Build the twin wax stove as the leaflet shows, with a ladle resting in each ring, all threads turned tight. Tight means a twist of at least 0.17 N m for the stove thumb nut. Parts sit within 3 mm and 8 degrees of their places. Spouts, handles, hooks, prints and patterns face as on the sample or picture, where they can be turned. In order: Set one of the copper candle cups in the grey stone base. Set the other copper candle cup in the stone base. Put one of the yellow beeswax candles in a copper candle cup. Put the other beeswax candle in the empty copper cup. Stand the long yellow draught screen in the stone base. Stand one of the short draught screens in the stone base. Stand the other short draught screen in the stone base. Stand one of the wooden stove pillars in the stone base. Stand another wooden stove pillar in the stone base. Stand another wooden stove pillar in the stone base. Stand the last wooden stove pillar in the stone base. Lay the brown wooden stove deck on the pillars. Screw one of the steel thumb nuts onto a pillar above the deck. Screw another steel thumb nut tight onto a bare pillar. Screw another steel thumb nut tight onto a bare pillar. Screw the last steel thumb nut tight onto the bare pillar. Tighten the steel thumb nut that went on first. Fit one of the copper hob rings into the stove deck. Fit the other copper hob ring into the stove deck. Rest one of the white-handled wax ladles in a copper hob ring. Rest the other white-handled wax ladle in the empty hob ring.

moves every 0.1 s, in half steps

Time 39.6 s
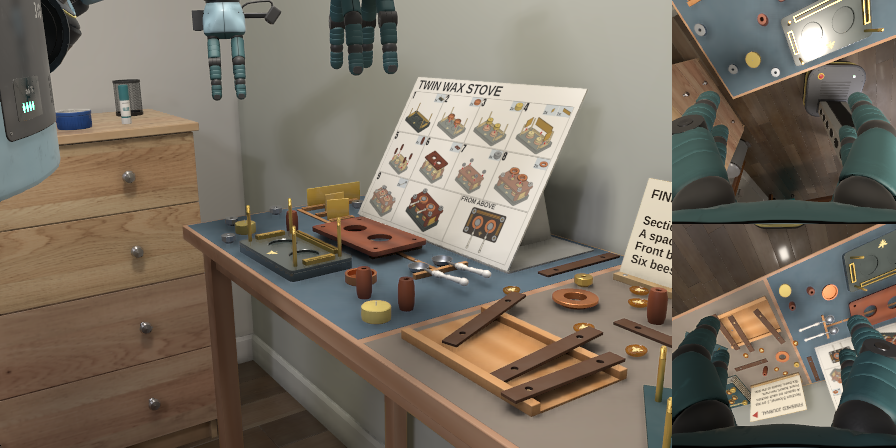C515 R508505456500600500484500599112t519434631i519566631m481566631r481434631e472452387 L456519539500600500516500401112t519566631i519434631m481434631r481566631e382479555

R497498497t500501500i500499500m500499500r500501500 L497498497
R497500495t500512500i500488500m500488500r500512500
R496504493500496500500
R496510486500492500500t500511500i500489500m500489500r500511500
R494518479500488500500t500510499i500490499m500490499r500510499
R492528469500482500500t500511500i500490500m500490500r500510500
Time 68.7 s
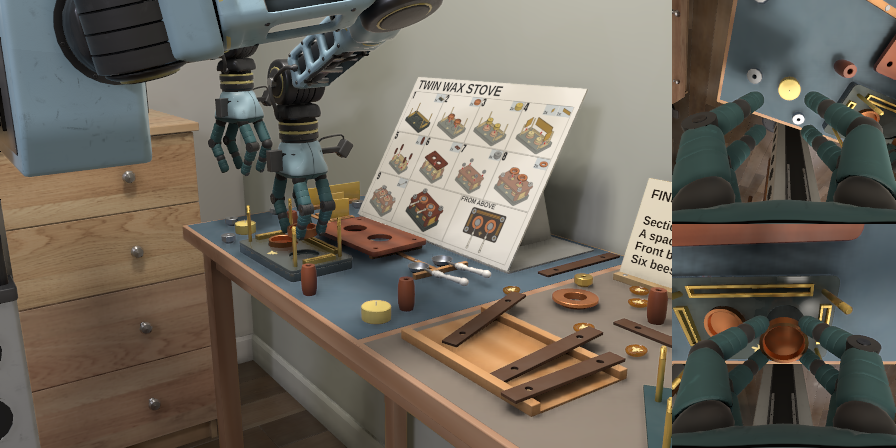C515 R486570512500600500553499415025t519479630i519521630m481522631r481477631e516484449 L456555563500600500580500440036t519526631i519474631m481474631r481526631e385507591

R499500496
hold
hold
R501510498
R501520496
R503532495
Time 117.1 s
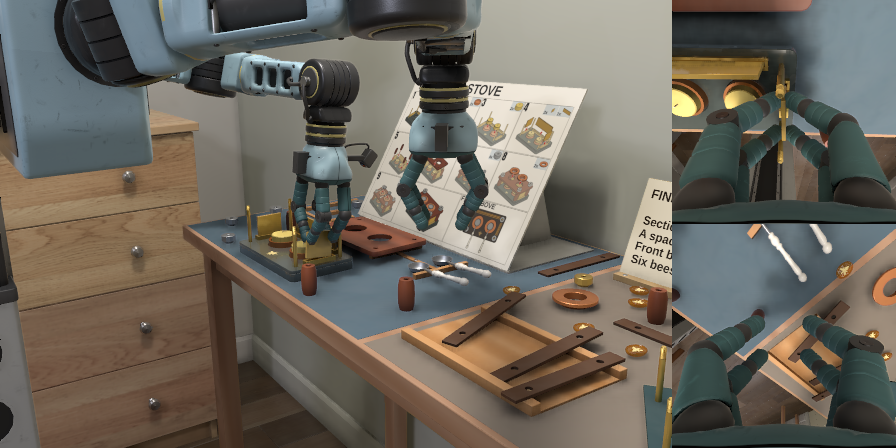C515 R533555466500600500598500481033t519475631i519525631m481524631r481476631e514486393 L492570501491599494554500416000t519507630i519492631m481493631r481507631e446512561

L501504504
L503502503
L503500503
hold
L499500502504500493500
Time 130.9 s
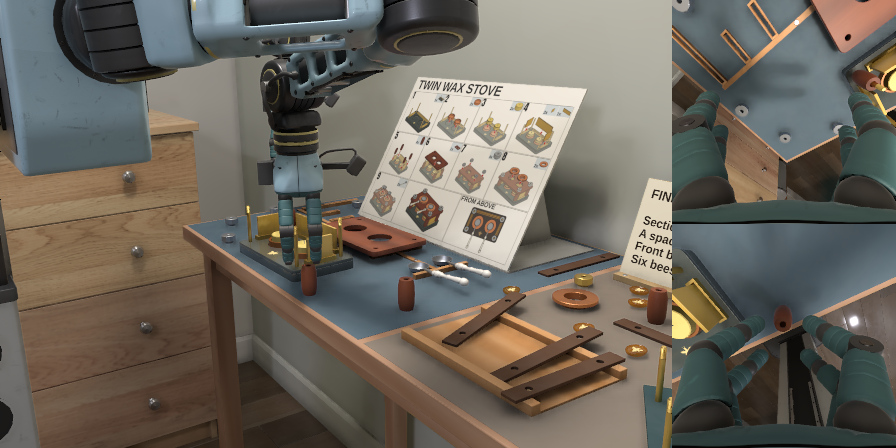C515 R486569480501600500505500400033t519475631i519525631m481524631r481476631e521490417 L478555570500600500487500401112t519566631i519434631m481434631r481566631e405500591

R486500502
hold
hold
hold
hold
R499516498
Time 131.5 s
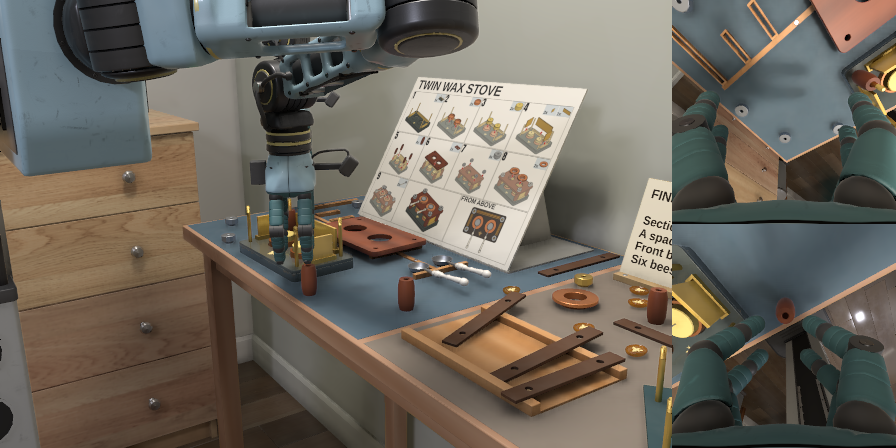C515 R484569480501600500501500400033t519475631i519525631m481524631r481476631e521490418 L478555569500600500487500401112t519566631i519434631m481434631r481566631e405500591

R501532496499500502500
R501542496
R499538496
R498526499
hold
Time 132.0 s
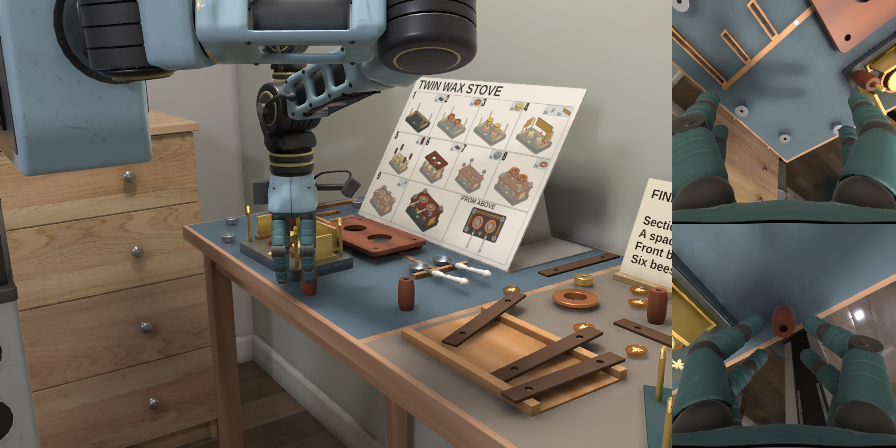C515 R485576480499600499501499400033t519475631i519525631m481524631r481476631e522494419 L478555569500600500487500401112t519566631i519434631m481434631r481566631e405500591

hold
Rt500506500i500493500m500495500r500506500
Rt500503500i500497500m500498500r500502500
Rt500506498i500491497m500492498r500509498
Rt500506500i500494500m500496500r500505500
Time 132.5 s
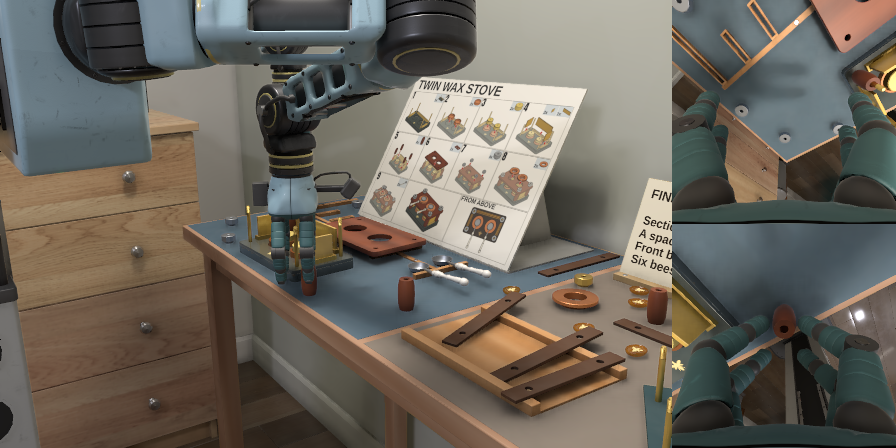C515 R484576480499600500501500400024t519479631i519520631m481521631r481479631e522494419 L478555569500600500487500401112t519566631i519434631m481434631r481566631e405500591

Rt500505500i500495500m500496500
Rm500497501r500503501
R499500498t500497500i500502500m500497501r500504500
Rm500496501
Rt500503499i500495499m500497499r500503499
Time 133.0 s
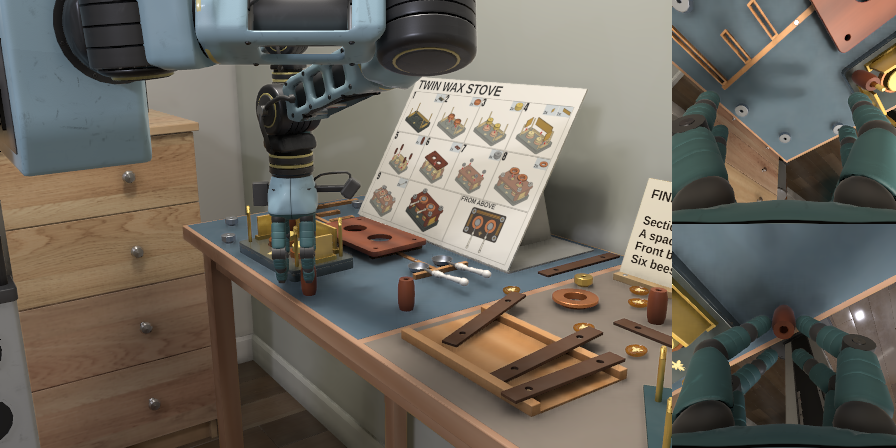C515 R485576480499600500501500400022t519481631i519519631m481515631r481486631e522494419 L478555569500600500487500401112t519566631i519434631m481434631r481566631e405500591

Rt500510497i500487496m500491496r500509496
Rt500515496i500480493m500485493r500516493
Rt500501500i500497499m500497500r500502500
Rt500505498i500490496m500494499r500505499
Rt500510496i500482493m500489496r500509496
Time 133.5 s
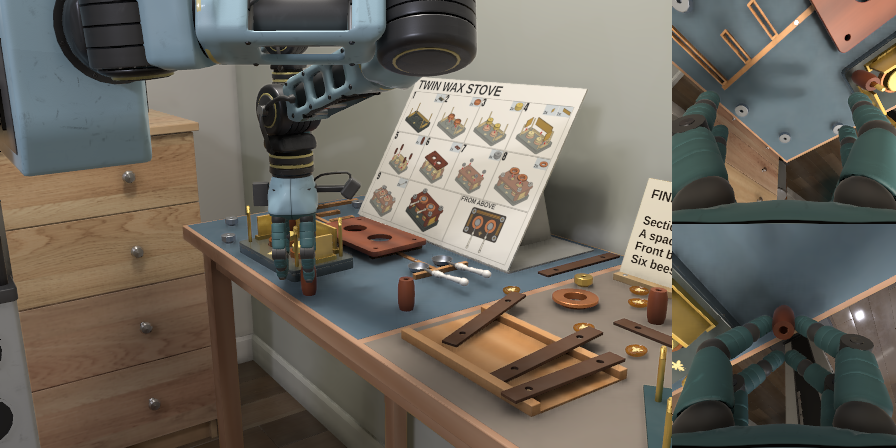C515 R485576480499600500501500400016t519484631i519516631m481507629r481493629e522494419 L478555569500600500487500401112t519566631i519434631m481434631r481566631e405500591

Rt500512495i500481492m500487494r500512494
Rt500512495i500480492m500487494r500512494
hold
hold
R499486498
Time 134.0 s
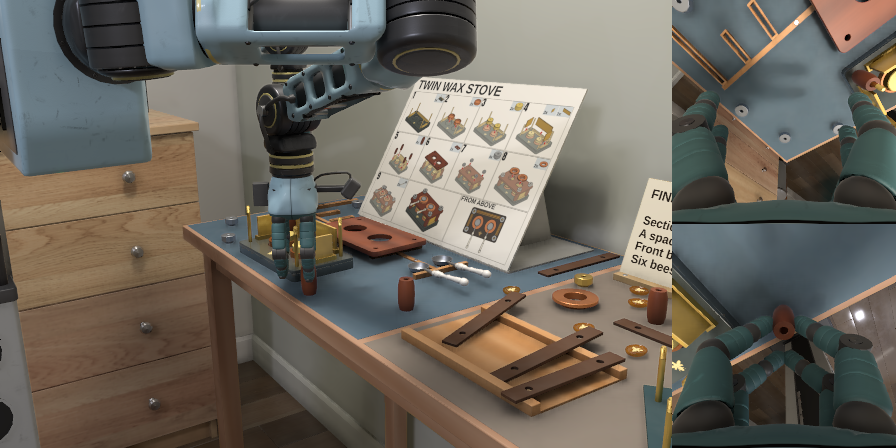C515 R485576480499600500501500400014t519484630i519515631m481506628r481494628e522494419 L478555569500600500487500401112t519566631i519434631m481434631r481566631e405500591

R498468501
R496440507
R492418519500498500500
R485406539500496500500
R478406557500494500500e495452559
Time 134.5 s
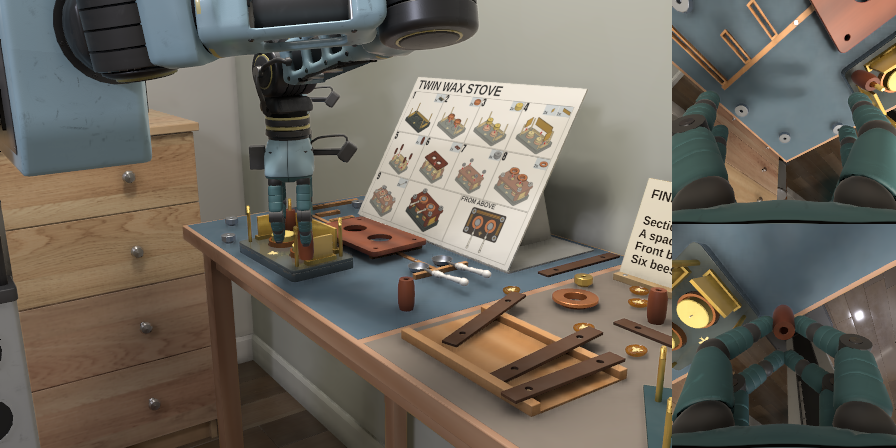C515 R483562484500600500502500400014t519484630i519515631m481505628r481494628e521489419 L478555569500600500487500401112t519566631i519434631m481434631r481566631e405500591

R474414573500494500500
R472428575500494500500
R478464557
R486498535
L499498496
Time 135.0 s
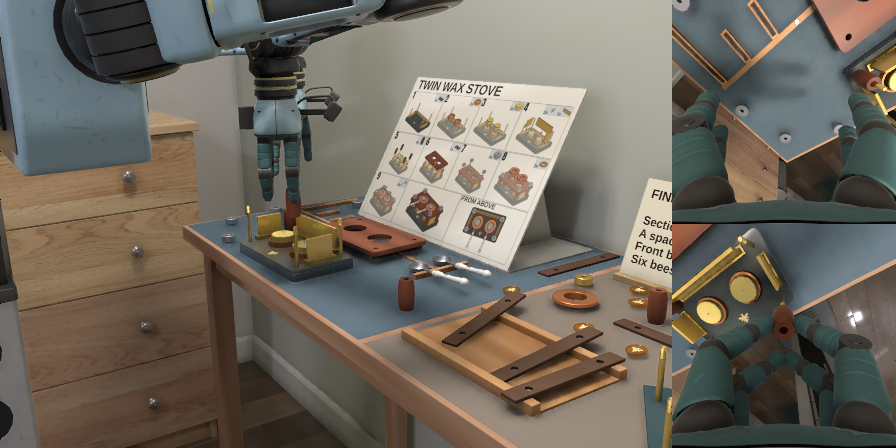C515 R479553496500600499505499400014t519484630i519515631m481505628r481494628e520483433 L478555570500600500487500401112t519566631i519434631m481434631r481566631e405500591

R499510502
hold
hold
hold
R499508496
R500518494
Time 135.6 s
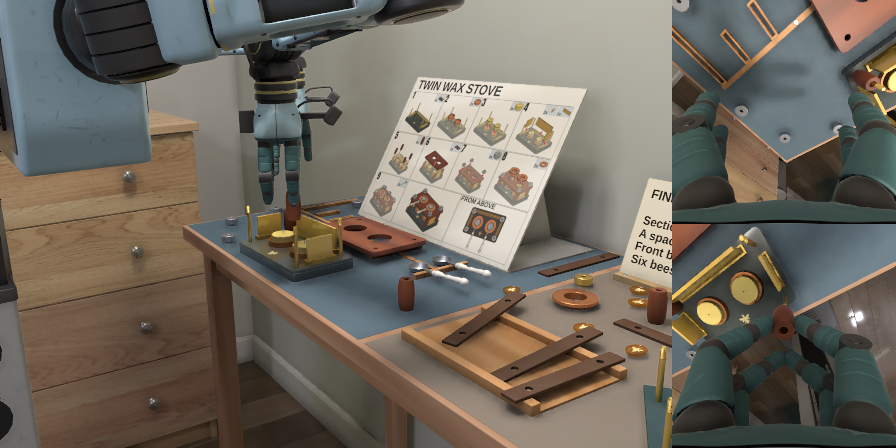C515 R479554497500600500505500400014t519484630i519515631m481505628r481494628e520483434 L478555569500600500487500401112t519566631i519434631m481434631r481566631e405500591

R500526494
R501530496
R499542498
R500554500
R500564500
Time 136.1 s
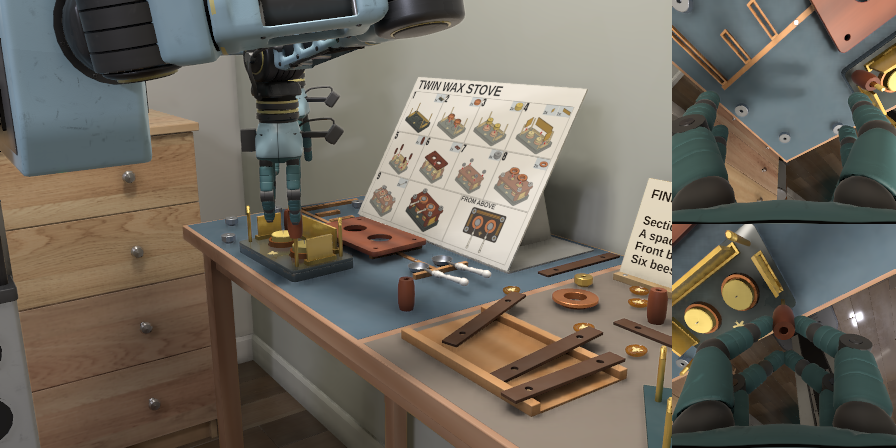C515 R479562496500600500505500400014t519484630i519515631m481505628r481494628e520487435 L478555569500600500487500401112t519566631i519434631m481434631r481566631e405500591

R499562498
R499552498
R499538498
R499520498
hold
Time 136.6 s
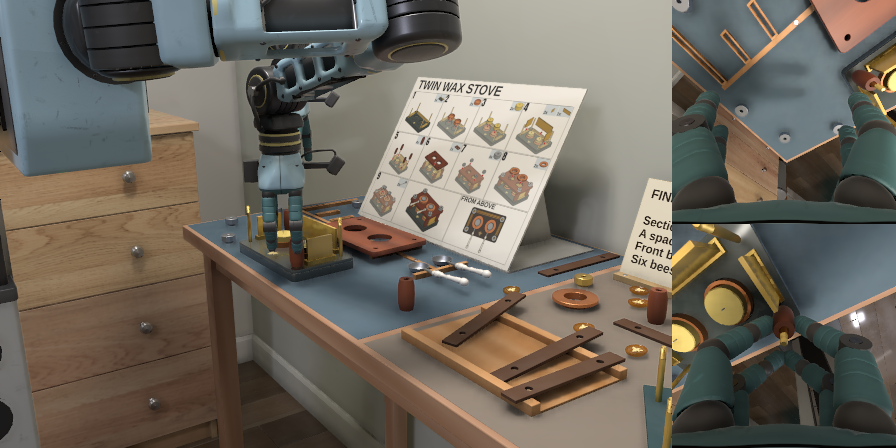C515 R480572496500600500505500400014t519484630i519515631m481505628r481494628e520493437 L478555569500600500487500401112t519566631i519434631m481434631r481566631e405500591

hold
hold
Rt500506498i500489496m500494497r500506497
R499498498t500499500i500499500m500501500r500501500
Rt500498500i500502500m500502500r500498500
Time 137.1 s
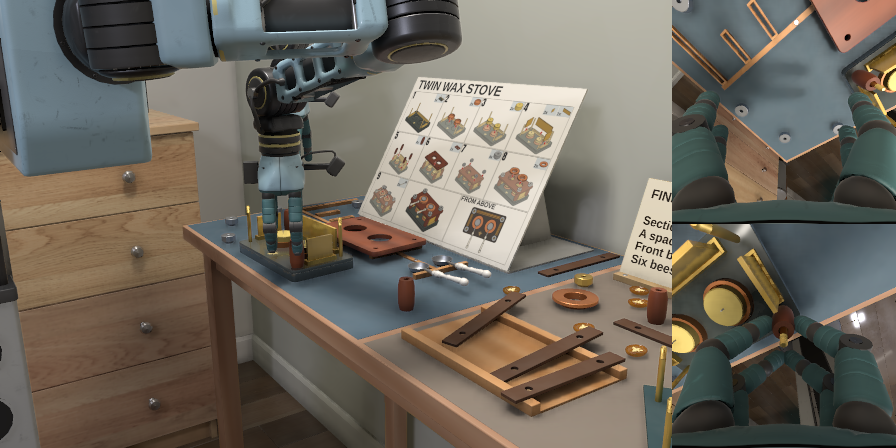C515 R480572496500600500505500400017t519483630i519516631m481507629r481494629e520493436 L478555569500600500487500401112t519566631i519434631m481434631r481566631e405500591

R499494498t500496500i500505500m500504500r500496500
R498482499t500495500i500506500m500510501r500490501
R499464498t500494501i500505500m500511502r500489502
R510438489500504500500t500499501i500503500m500510502r500489502
R525420477500510500500t500498501i500503500m500509502r500490502e504454451
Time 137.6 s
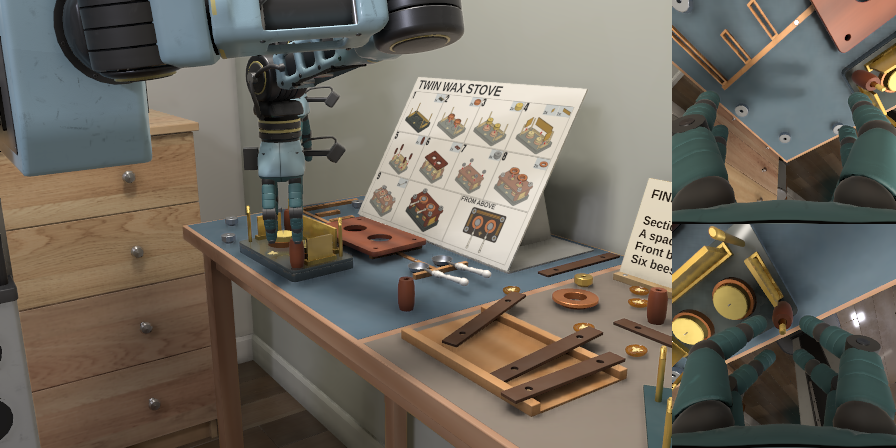C515 R480565496500600500504500400028t519478631i519522631m481518631r481482630e521490435 L478555569500600500487500401112t519566631i519434631m481434631r481566631e405500591

R552436455499522498500t500499500m500507501r500493501
R575466437500532500500
R592502424500540500500
R599522420500542500500
R599532418499542498500r500499500
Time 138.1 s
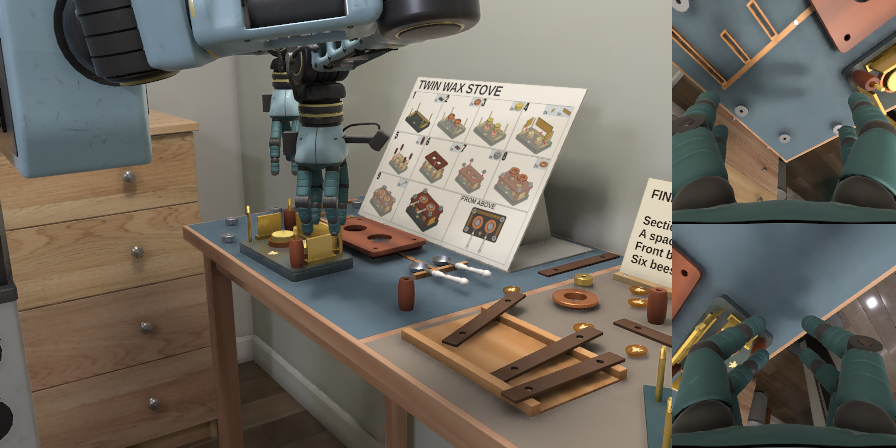C515 R497561483500600501480501402031t519476631i519524631m481524631r481477631e521487414 L478555569500600500487500401112t519566631i519434631m481434631r481566631e405500591

R597536419498542499500
R595536421498542499500e476518407
R588534427498540499500e475512422
R571528440499532498500
R549520458499522498500
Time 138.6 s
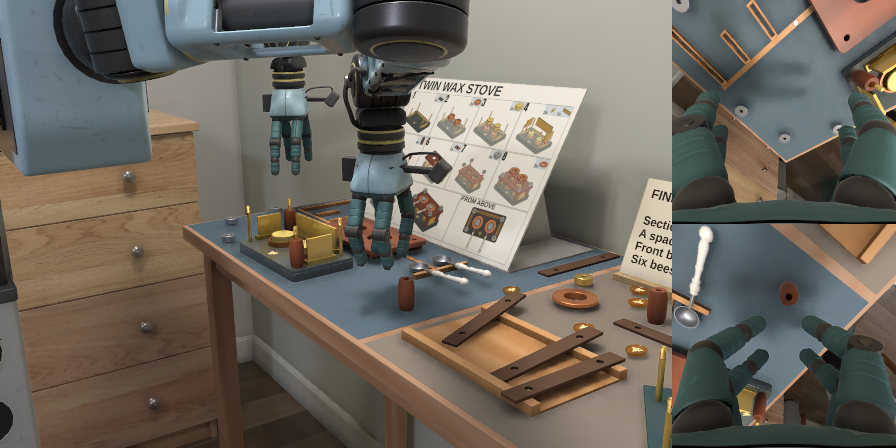C515 R514567469500600501456500410031t519476631i519524631m481524631r481476631e516491396 L478555569500600500487500401112t519566631i519434631m481434631r481566631e405500591

R527510476
R512502489
hold
R499500498500502500500
hold
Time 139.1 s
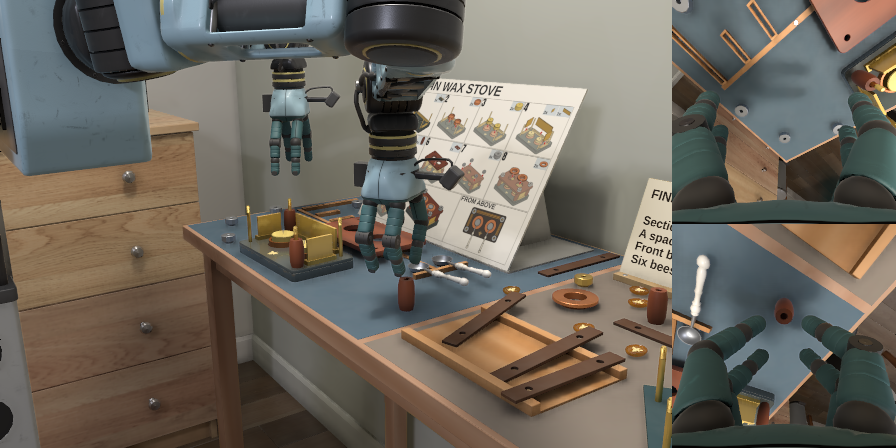C515 R518569466500600500451500413031t519476631i519524631m481524631r481476631e515491393 L478555569500600500487500401112t519566631i519434631m481434631r481566631e405500591

hold
R498516501
R498530501498500501500
R498540501
R498538499
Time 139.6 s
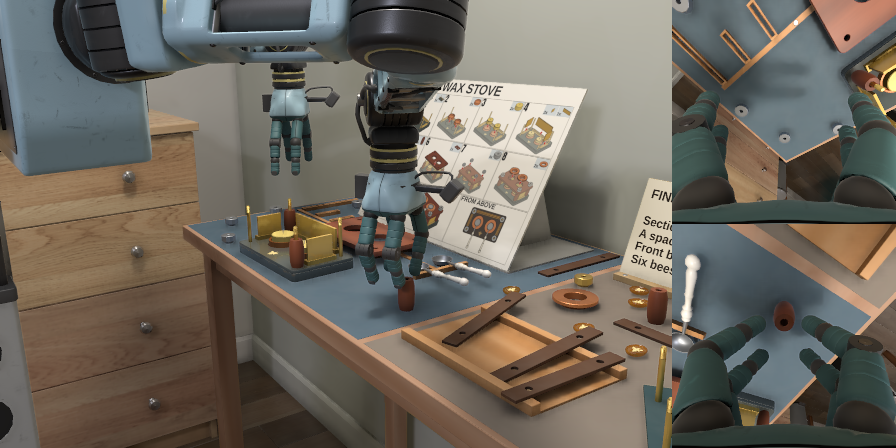C515 R518574466500600499451499413031t519476631i519524631m481524631r481476631e515493394 L478555569500600500487500401112t519566631i519434631m481434631r481566631e405500591

R498526499
hold
hold
Rt500506500i500494500m500494500r500506500
Rt500511500i500489500r500511500
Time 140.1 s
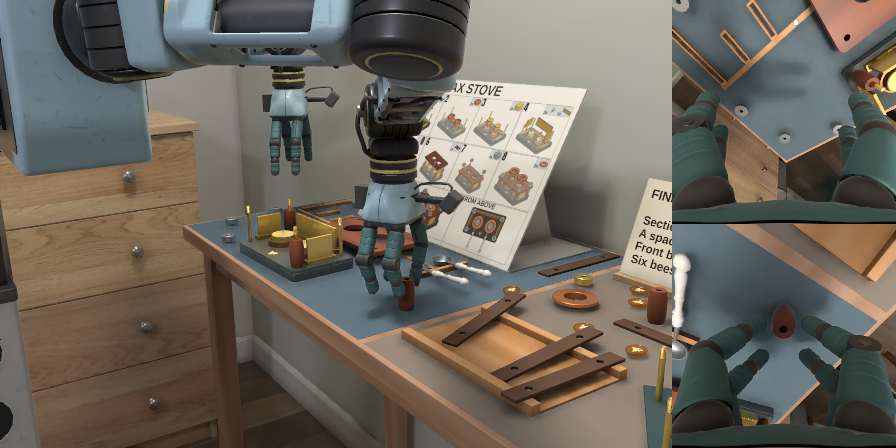C515 R518576466500600499450499413027t519479631i519522631m481522631r481478631e516494395 L478555569500600500487500401112t519566631i519434631m481434631r481566631e405500591

Rt500508500i500495500
Rt500505500i500494500m500494500r500505500
Rt500500499i500499500m500494500r500503500
Rt500506498i500491497m500493498r500506498
Rt500511496i500484494m500487495r500513495
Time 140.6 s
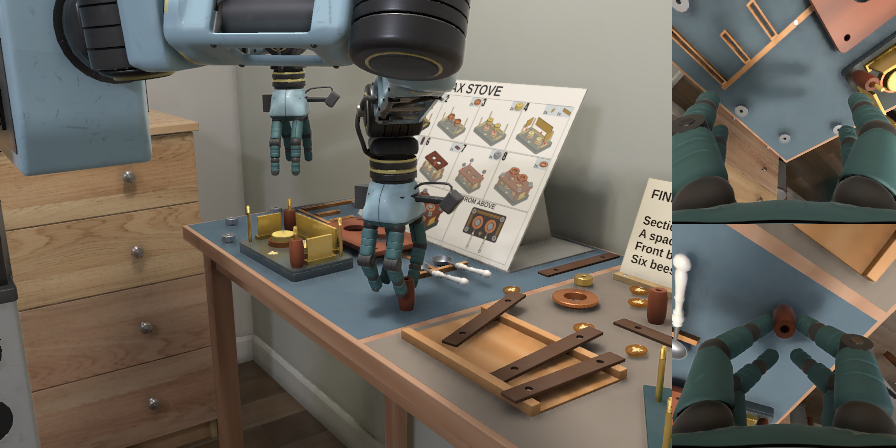C515 R518576466500600499450499413016t519484631i519517632m481513631r481488630e516494395 L478555569500600500487500401112t519566631i519434631m481434631r481566631e405500591

Rt500514494i500478490m500484491r500517491
Rt500513495m500487493r500514493
Rt500513495i500478490m500490495
hold
hold
R498488499
